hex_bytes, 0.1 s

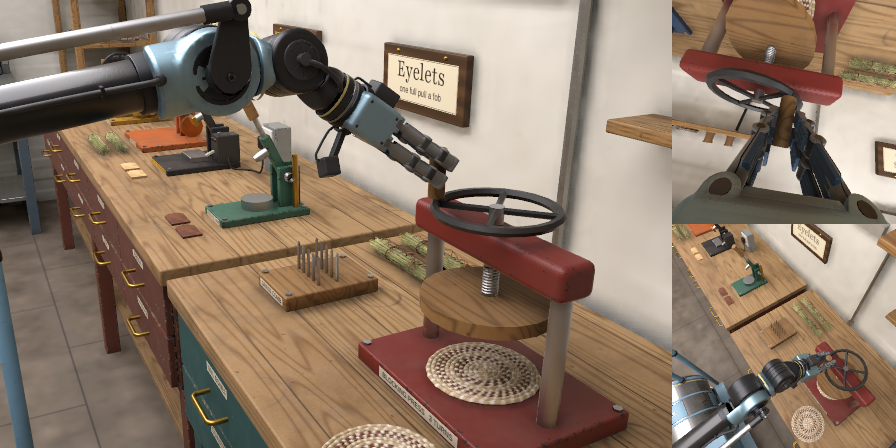R 134 250 932, 76 57 30, -37 0 93, 24. Camera 1479, 0 34 94, 100 0 0

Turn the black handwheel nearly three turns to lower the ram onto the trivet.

7838618B2800800800FFF
